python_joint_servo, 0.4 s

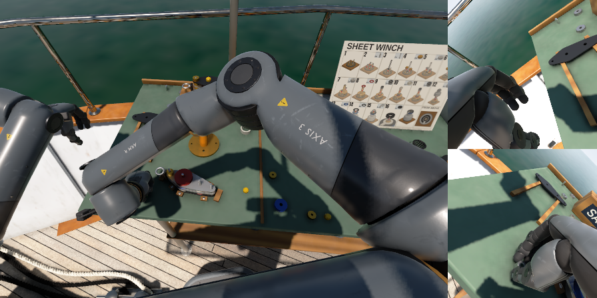R joints 96 -1 -103 79 -123 70 -66, 414 192 18, 0 0 -100, 100 -1 0, 8, tips 17 36 124, 25 60 125, 6 61 125, -13 40 66. L joints 14 46 -8 111 35 -78 24, 590 346 144, -1 2 -100, -100 0 1, 46, tips 17 -15 124, 26 -78 125, 6 -78 125, -13 -40 67. Torso joints 713. Base. Head -10 54. Camera 122 -12 608, 58 -10 -81, -17 -99 0
right.servo_j([1.679, -0.015, -1.794, 1.378, -2.141, 1.216, -1.152])
right.gripper.move(0.008)
right.move_thumb(0.017, 0.036, 0.124)
right.move_index(0.025, 0.060, 0.125)
right.move_middle(0.006, 0.061, 0.125)
right.move_ring(-0.013, 0.040, 0.066)
left.servo_j([0.241, 0.805, -0.137, 1.937, 0.618, -1.366, 0.425])
left.gripper.move(0.046)
left.move_thumb(0.017, -0.015, 0.124)
left.move_index(0.026, -0.078, 0.125)
left.move_middle(0.006, -0.078, 0.125)
left.move_ring(-0.013, -0.040, 0.067)
torso.move(0.713)
base.move(0.000, 0.000, 0.000)
head.move(-0.173, 0.942)

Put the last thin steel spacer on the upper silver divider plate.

right.servo_j([1.709, 0.012, -1.770, 1.411, -2.116, 1.238, -1.155])
right.gripper.move(0.000)
right.move_thumb(0.019, 0.054, 0.117)
right.move_index(0.024, 0.051, 0.121)
right.move_middle(0.006, 0.051, 0.120)
right.move_ring(-0.013, 0.040, 0.061)
left.servo_j([0.241, 0.805, -0.137, 1.938, 0.618, -1.367, 0.425])
left.gripper.move(0.047)
left.move_index(0.027, -0.077, 0.125)
